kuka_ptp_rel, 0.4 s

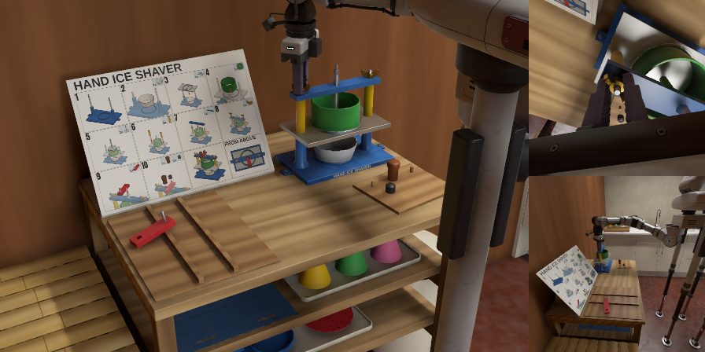R joints 39 107 -90 81 -73 93 3, 816 35 211, 0 0 -100, 65 -76 0, 16. Torso joints 580. Camera -430 697 740, 80 -36 -47, -43 -90 -2

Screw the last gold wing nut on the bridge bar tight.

PTP_REL {A1 -0.08, A2 -0.04, A3 -0.02, A4 -0.13, A5 -0.02, A6 -0.03, A7 0.02}
GRIP(31.7)
